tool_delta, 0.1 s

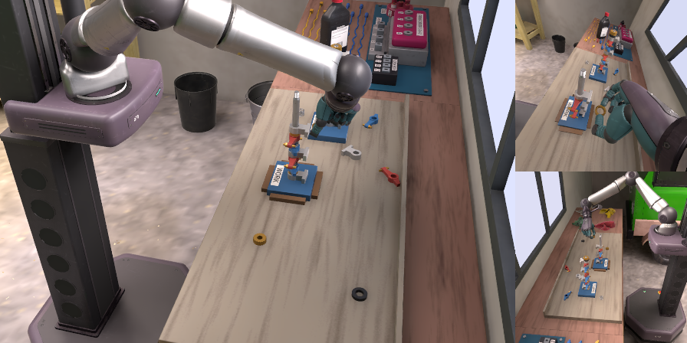R 126 646 1031, -30 94 13, 39 0 92, 9, tips 17 29 106, 18 62 108, 6 44 68, -10 41 60, -21 40 55. Base. Camera 864, 0 59 81, 100 0 0

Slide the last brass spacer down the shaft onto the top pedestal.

R541517458500501500498t500501499i500498499m500500500r500500500l501499500 B500500500
